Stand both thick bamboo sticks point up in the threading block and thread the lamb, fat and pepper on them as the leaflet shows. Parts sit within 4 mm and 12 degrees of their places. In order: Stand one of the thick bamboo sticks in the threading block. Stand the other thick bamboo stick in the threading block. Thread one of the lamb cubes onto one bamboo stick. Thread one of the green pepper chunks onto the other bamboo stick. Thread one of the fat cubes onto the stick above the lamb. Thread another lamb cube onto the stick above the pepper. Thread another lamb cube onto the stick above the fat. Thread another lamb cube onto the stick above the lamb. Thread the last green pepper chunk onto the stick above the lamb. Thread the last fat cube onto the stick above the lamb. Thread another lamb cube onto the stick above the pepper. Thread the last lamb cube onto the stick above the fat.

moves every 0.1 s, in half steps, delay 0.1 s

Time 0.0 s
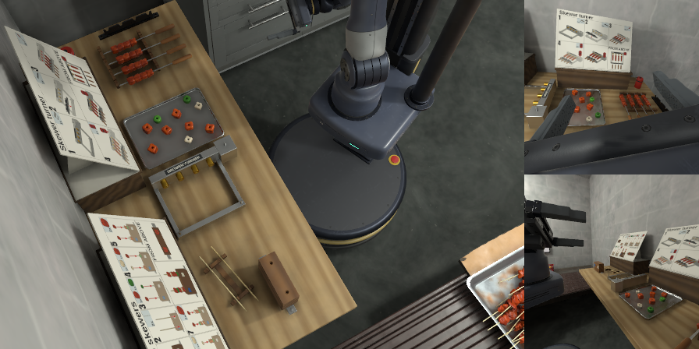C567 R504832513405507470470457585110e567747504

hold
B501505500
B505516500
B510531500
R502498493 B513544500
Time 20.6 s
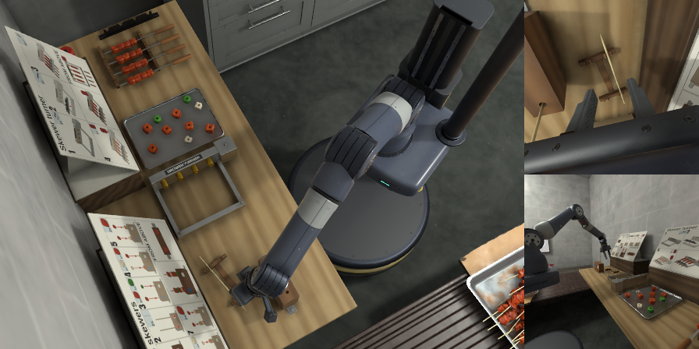C567 R491881333468594513426484434039e552782386

R459572532516506526500
R462568529515504521500
R465560524509502514500
R471552519
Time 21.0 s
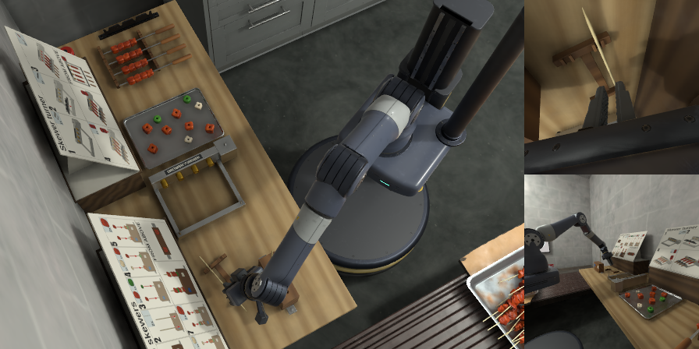C567 R483895339455586524427480435013e548794381

R477538514
R485526510
R488518507
R491516508
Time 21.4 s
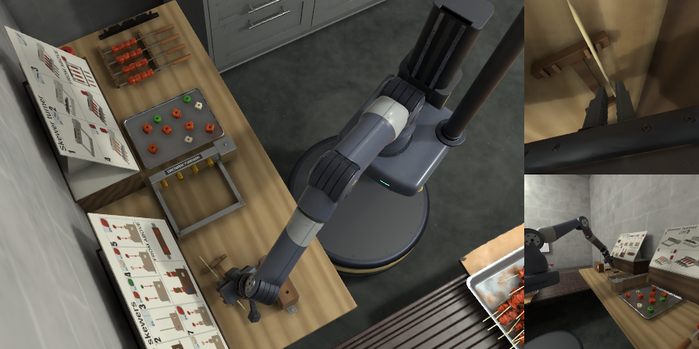C567 R478905342453585525427479435013e545800380

R495508504
hold
hold
R500498503500500500487
hold
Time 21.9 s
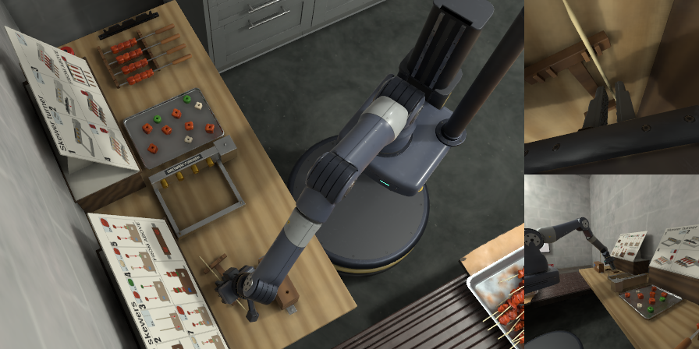C567 R477907343453585525427479435013e544802380

hold
hold
R501496502
R501482502
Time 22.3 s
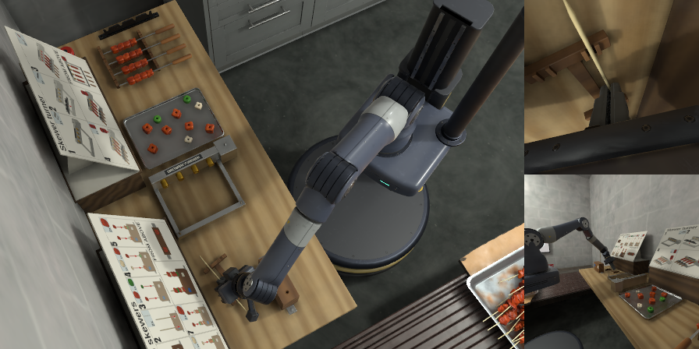C567 R477907343453585525427480435002e544802380

R503462500
R510438494
R523420486
R535414476497502500500
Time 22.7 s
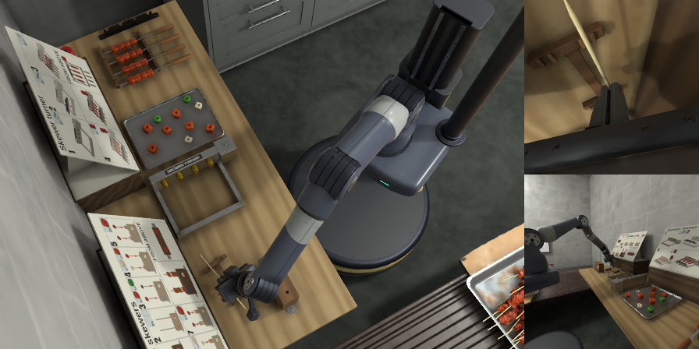C567 R477901342453585525427479435002e545797381

R541420471494504500500
R536440475486510493500
R527458480477516488500
R520470486473516486500
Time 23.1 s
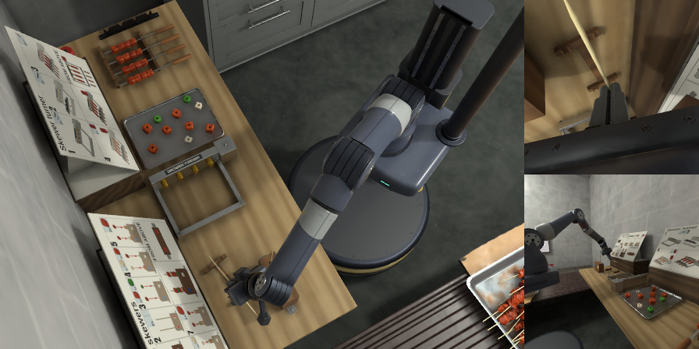C567 R485883336455587522425477438002e552787383

R515476490470516486500
R512480493470514486500
R512482493467514486500
R512482493465512490500
